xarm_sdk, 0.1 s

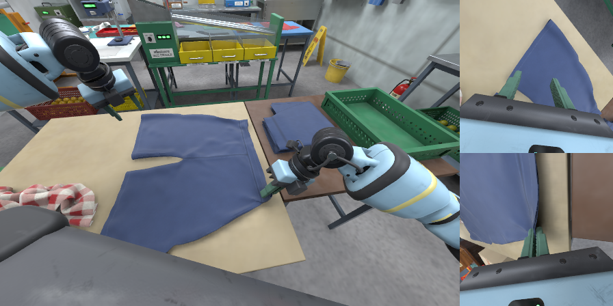R 424 -42 28, -19 46 -86, 34 -80 -50, 4. L 550 432 150, 30 14 -95, 75 -65 14, 60. Base. Camera 209 17 444, 63 14 -76, 22 -98 0
right.set_servo_cartesian([424.5, -42.4, 27.8, -149.9, -0.1, 23.0])
right.set_gripper_position(28)
left.set_servo_cartesian([549.7, 431.9, 150.0, 171.6, -17.1, 51.6])
left.set_gripper_position(461)
base.move(0.0, 0.0, 0.0)

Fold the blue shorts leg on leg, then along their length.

right.set_servo_cartesian([424.6, -42.3, 27.8, -149.9, 0.0, 23.0])
right.set_gripper_position(41)
left.set_servo_cartesian([511.9, 405.5, 151.2, 172.4, -13.1, 58.3])
base.move(0.0, 0.1, 0.0)
